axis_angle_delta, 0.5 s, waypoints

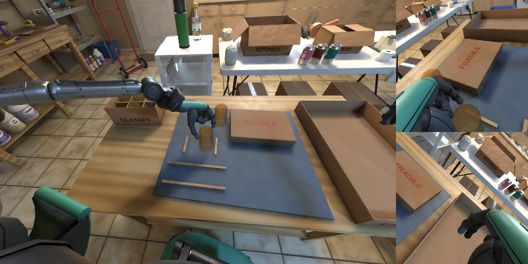R 502 -326 205, 0 0 -100, 93 37 0, 60, tips 15 9 124, 23 84 125, 7 85 125, -10 40 66, -21 39 60. L 467 137 97, -20 -36 -91, -87 50 0, 40, tips 15 -9 125, 15 -84 126, 6 -44 74, -10 -40 66, -21 -39 60. Base. Head 20 40. Camera 152 29 473, 60 26 -76, 34 -94 -6

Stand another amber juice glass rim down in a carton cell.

right position: 0.0 0.0 0.0; gripper: 6.0; thumb: 0.0 0.0 0.0; index: 0.0 0.0 0.0; middle: 0.0 0.0 0.0; ring: 0.0 0.0 0.0; little: 0.0 0.0 0.1
left position: 0.0 0.0 0.0; rotation: 0.67 -0.14 0.73 0.8; gripper: 2.7; thumb: 0.0 -0.8 0.0; index: 0.0 1.1 0.0; middle: 0.0 0.0 0.0; ring: 0.0 0.0 -0.2; little: 0.0 0.0 0.0
base: 0.0 0.1 0.0
head: -0.2 -0.1
